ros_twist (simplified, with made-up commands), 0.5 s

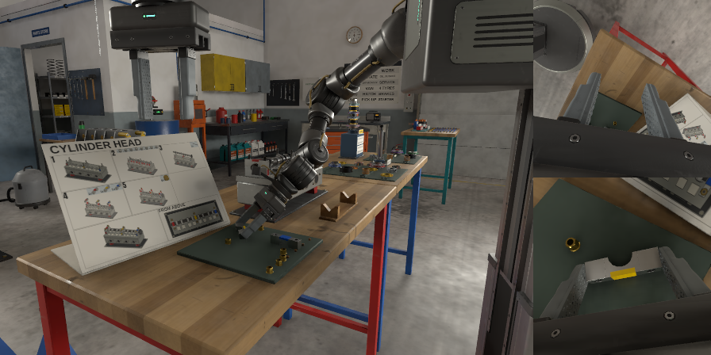R 504 -150 17, 64 36 -68, 49 -87 0, 80. L 447 280 335, 0 1 -100, 100 5 0, 48. Base. Camera 196 679 343, 27 -94 -21, -96 -28 0

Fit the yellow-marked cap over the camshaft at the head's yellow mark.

right_twist: {linear: {x: -0.001, y: 0.002, z: 0.018}, angular: {x: 0.00, y: 0.01, z: -0.01}}
right_gripper: {position: 0.070}
left_twist: {linear: {x: 0.000, y: 0.000, z: 0.000}, angular: {x: 0.00, y: 0.00, z: 0.00}}
left_gripper: {position: 0.048}
cmd_vel: {linear: {x: 0.000, y: 0.000}, angular: {z: 0.000}}
